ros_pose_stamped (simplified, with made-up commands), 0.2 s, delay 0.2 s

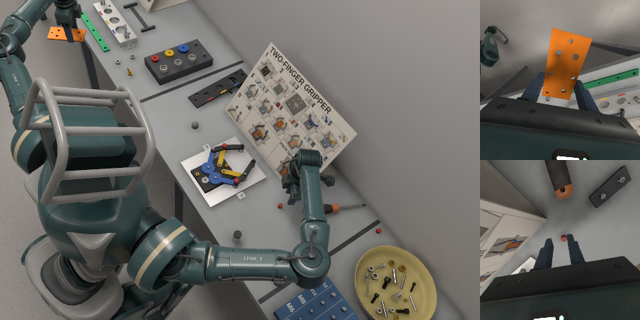R 485 -301 865, 0 0 -100, -71 -70 0, 28. L 414 644 920, -1 0 -100, 74 68 0, 58. Base. Camera -166 -463 1995, 47 27 -84, 65 -75 13
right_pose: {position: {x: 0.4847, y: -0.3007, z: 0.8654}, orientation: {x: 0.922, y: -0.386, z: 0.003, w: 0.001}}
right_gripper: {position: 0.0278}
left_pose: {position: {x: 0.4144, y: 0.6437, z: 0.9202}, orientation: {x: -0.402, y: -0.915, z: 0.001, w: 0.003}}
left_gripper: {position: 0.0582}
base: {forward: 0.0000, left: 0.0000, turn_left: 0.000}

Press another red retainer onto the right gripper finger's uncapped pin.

right_pose: {position: {x: 0.4692, y: -0.2943, z: 0.8435}, orientation: {x: 0.924, y: -0.382, z: 0.000, w: -0.001}}
left_pose: {position: {x: 0.4140, y: 0.6439, z: 0.9208}, orientation: {x: -0.402, y: -0.915, z: 0.000, w: 0.003}}
left_gripper: {position: 0.0482}
base: {forward: 0.0000, left: 0.0001, turn_left: 0.000}
